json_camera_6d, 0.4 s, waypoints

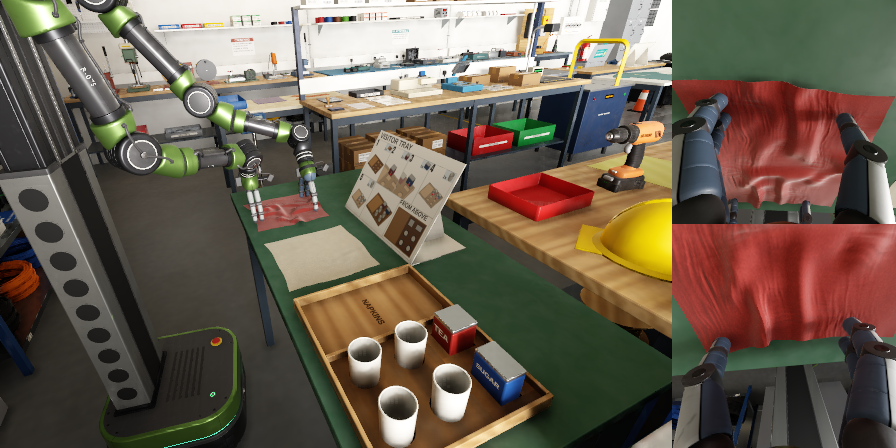R -295 -51 1300, 5 88 47, 38 42 -82, 125, tips 0 -71 147, 12 71 147, -12 70 148. L -99 -91 1358, 4 88 48, 38 43 -82, 121, tips 0 70 147, 12 -69 148, -12 -69 148. Base. Camera 579, -4 -88 -47
{"right": {"position": [-0.295, -0.051, 1.300], "rotation": [0.923, -0.218, 0.318, 0.383, 0.417, -0.825], "gripper": 0.125, "thumb": [0.000, -0.071, 0.147], "index": [0.012, 0.071, 0.147], "middle": [-0.012, 0.070, 0.148]}, "left": {"position": [-0.099, -0.091, 1.358], "rotation": [0.924, -0.219, 0.314, 0.381, 0.430, -0.819], "gripper": 0.121, "thumb": [0.000, 0.070, 0.147], "index": [0.012, -0.069, 0.148], "middle": [-0.012, -0.069, 0.148]}, "base": [0.000, 0.000, 0.000]}

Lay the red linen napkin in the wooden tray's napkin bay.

{"right": {"position": [-0.288, -0.066, 1.284], "rotation": [0.922, -0.219, 0.320, 0.384, 0.411, -0.827], "gripper": 0.093, "thumb": [0.000, -0.055, 0.145], "index": [0.012, 0.052, 0.146], "middle": [-0.012, 0.052, 0.146]}, "left": {"position": [-0.097, -0.106, 1.341], "rotation": [0.924, -0.220, 0.313, 0.380, 0.432, -0.818], "gripper": 0.110, "thumb": [0.000, 0.074, 0.146], "index": [0.012, -0.051, 0.146], "middle": [-0.012, -0.051, 0.146]}, "base": [0.000, 0.000, 0.000]}
